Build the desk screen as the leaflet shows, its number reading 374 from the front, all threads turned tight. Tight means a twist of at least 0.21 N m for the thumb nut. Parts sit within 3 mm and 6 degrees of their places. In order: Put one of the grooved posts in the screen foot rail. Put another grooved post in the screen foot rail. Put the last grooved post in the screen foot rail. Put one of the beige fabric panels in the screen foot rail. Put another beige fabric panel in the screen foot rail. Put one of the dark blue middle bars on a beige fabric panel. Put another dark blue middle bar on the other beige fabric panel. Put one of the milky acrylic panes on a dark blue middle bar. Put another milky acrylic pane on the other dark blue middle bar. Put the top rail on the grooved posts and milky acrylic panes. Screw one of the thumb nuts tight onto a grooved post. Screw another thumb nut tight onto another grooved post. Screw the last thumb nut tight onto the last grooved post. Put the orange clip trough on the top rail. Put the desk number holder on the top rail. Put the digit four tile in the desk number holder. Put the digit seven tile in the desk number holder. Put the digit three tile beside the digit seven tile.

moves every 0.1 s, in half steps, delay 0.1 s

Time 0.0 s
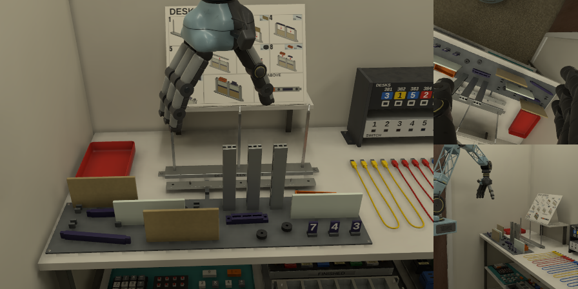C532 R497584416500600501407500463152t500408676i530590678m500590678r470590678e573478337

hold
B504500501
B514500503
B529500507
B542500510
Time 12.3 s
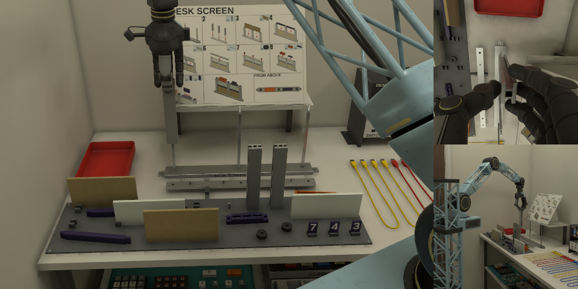C532 R463622521499600509498491600016t500482676i530511677m500522679r470510676e517516420

R499582498t500507498i500501500m500487496
R501576497
R502564499
R502548499
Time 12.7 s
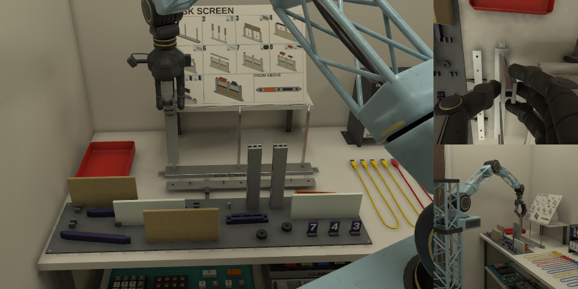C532 R463637521499600509498491600017t500482677i530512677m500522679r470510676e515521423

R499536498
R499520498t500506498
Rm500488496r500501501
R502500499
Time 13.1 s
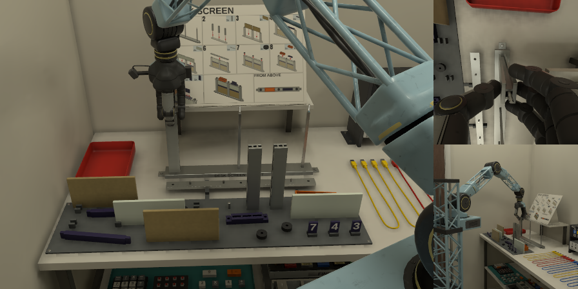C532 R463643521499600510498490600017t500482677i530512677m500522680r470511676e514524424

hold
Rt500505498i500501500
Rt500503499m500494498
R500502500t500501500i500499500m500499500
Rt500499500i500501500m500501500
Rr500501500
R500500500t500498500i500502500m500501500r500502500
R500498500t500498500i500502500
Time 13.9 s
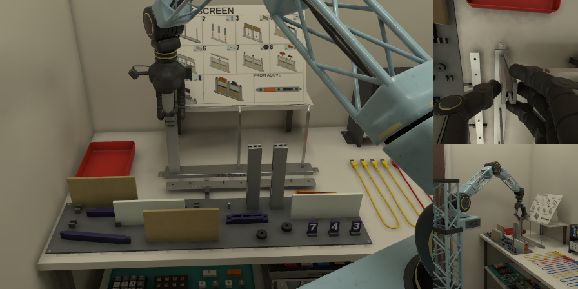C532 R463644521499600510498490600020t500481677i530514677m500524680r470512677e514524424

R500486500t500494499i500505500m500504499r500506500
R500470500t500492500i500509501m500506499r500511501
R504454498t500490499i500513501m500508499r500514501
R505446496t500492500i500511501m500506499r500512501
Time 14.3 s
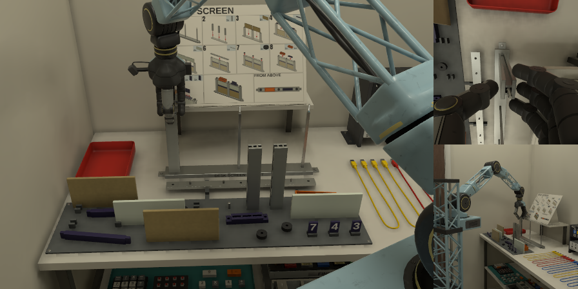C532 R463640521499600510498490600030t500475676i530519677m500528679r470519678e515523424

R520450490m500502499
R540460477t500497500i500504500m500499499
R565470464m500498500
R582478453500500500500m500498500r500501500
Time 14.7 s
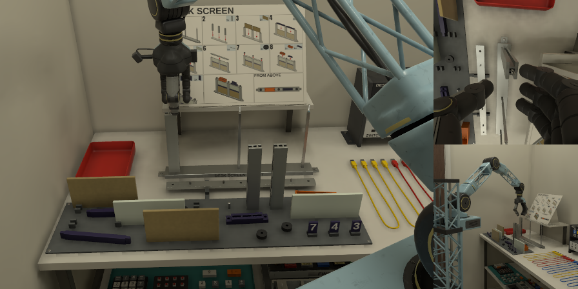C532 R469630518499600510498490599039t500469676i530529678m500532678r470529678e518515420

R589488448
R592494444
R591498443
R589500439
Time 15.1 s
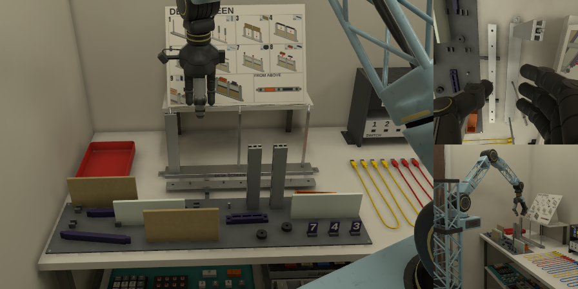C532 R487628507498599510498490599038t500468676i530529678m500530678r470529678e528501412

R588504435
R585508434499500498500
R581512434
R576516434
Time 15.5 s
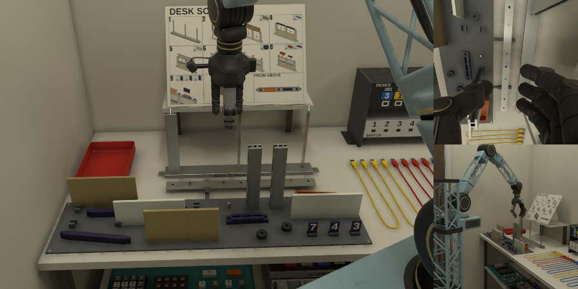C532 R505630494499599511498489599038t500468676i530529678m500530678r470529678e538490403

R565520438
R549522447
R533522460
R522520474
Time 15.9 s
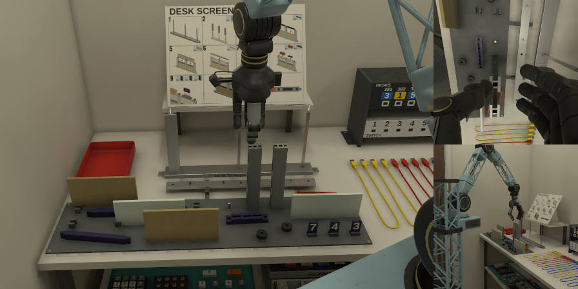C532 R518634482499599511498489599038t500468676i530529678m500530678r470529678e544485397

R513512484
hold
hold
R500500500
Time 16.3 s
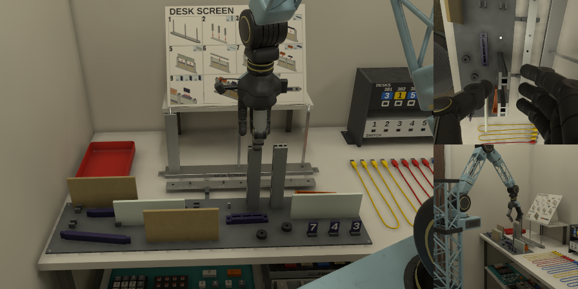C532 R520636479499599510498490599038t500468676i530529678m500530678r470529678e545484396

hold
R500508500t500504500i500497500m500497500r500496500
R500518500t500504499i500499500m500499500r500498500
R500530500t500511497i500495499m500495499r500494499
R500536500t500502500i500498500m500498500r500498500
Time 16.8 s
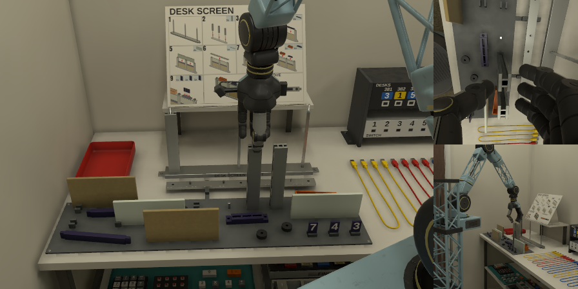C532 R520640479499599510498490599032t500472675i530528678m500528678r470527678e544485398

R500536500t500504499m500498500r500497499
R498528501500498500500t500497501r500501500
R500518500m500499500
R500508500r500501500
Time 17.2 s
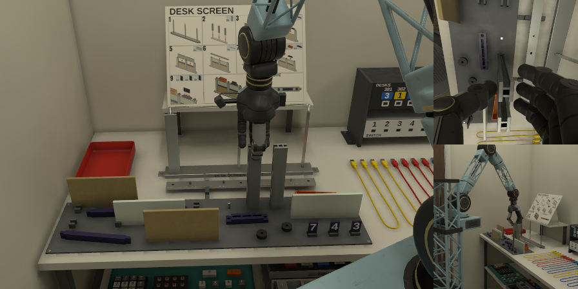C532 R520646479499600510497490599029t500474675i530526678m500526678r470525678e543488402

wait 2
Rt500501500i500499500m500499500r500499500
R500500500t500505500i500496500m500496500r500496500
Rt500508500i500492500m500492500r500492500
Rt500510500i500489500m500490500r500489500
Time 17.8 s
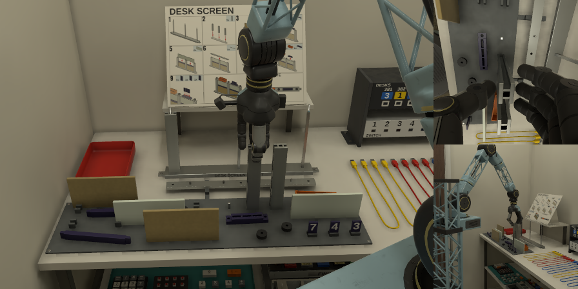C532 R520646479499599510497490599028t500474676i530525678m500525678r470525678e543488402

Rt500503499i500499500m500499500r500499500
Rt500509496i500497498m500496498r500497498
Rt500517492i500495497m500491496r500495497
Rt500521490i500491496m500487495r500491496
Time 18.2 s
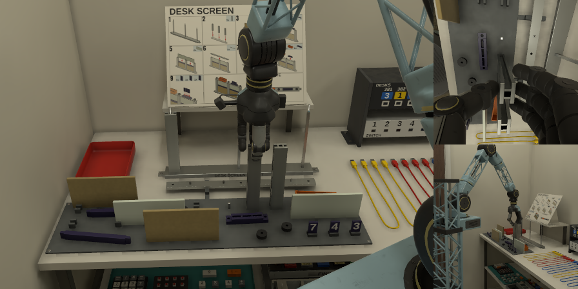C532 R520646479499599510497490599019t500479675i530519677m500521678r470518677e543488402

R500496500t500518492m500486495
R500484500t500516493i500494498m500482494r500494498
R500470500i500497500m500480494r500497500
R500450500m500479493
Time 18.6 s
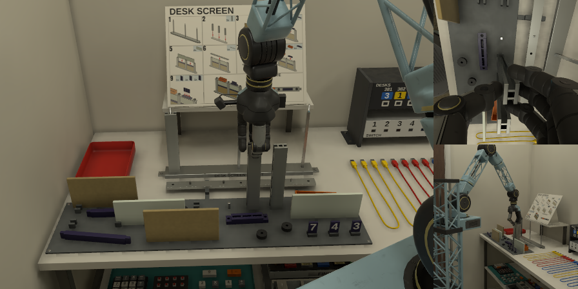C532 R520645479499599510497490599016t500485673i530510674m500524678r470510674e543488402

R502432504t500515494i500499500r500499500
R500412515i500498500m500478493r500498500
R499404529m500477492
R499404550
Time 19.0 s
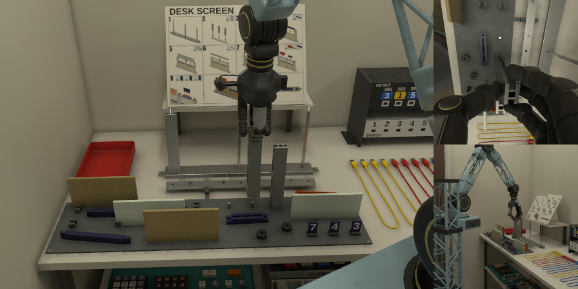C532 R520632480499599510497490599015t500486673i530508674m500525679r470508674e546483394

R499410565i500499500m500475492r500499500
R497414577
R496416578
R495414576
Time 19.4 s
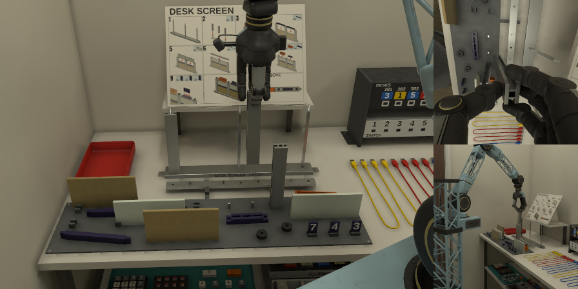C532 R519612492499600510497490599015t500486674i530507674m500525679r470506674e549481393

R491412573t500513495
R487416573t500512496m500476492
R484424572i500501501m500477492r500501501
R481448569
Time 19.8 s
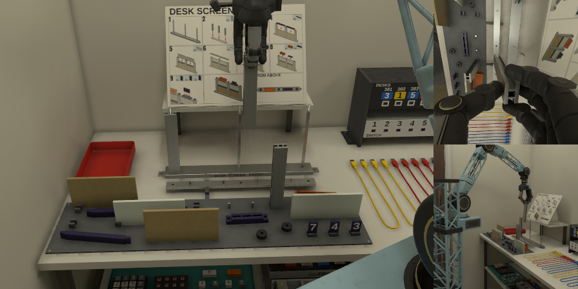C532 R517592509499600510497490599015t500485675i530507674m500524680r470506674e548485400

R480468562t500511496m500480493
R481492549t500510496i500501501m500482494r500501501
R486502534t500508497i500502501m500483494r500502501
R494504516
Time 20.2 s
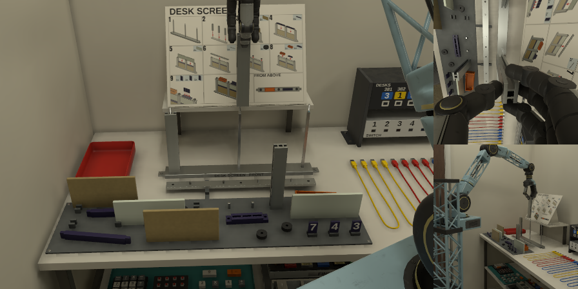C532 R514586520499600509497491600016t500484675i530508675m500524680r470507675e546490406

Rt500506498i500502501m500484495r500502501
Ri500502501r500502501
Rt500505498m500483494
Ri500502500m500484495r500502500
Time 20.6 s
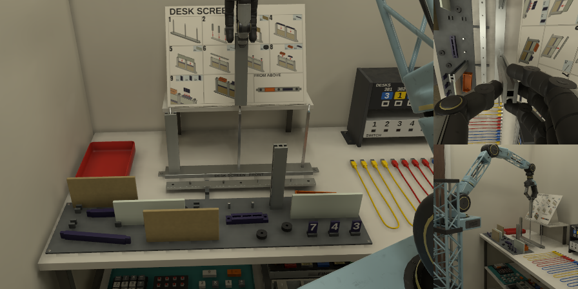C532 R513587522499600510497490599016t500484676i530510676m500523680r470509676e545491408

R499502498t500505498m500485495
R499506498m500484495
R499508498t500508497m500484494
R500510500t500510496i500499500m500484494r500499500
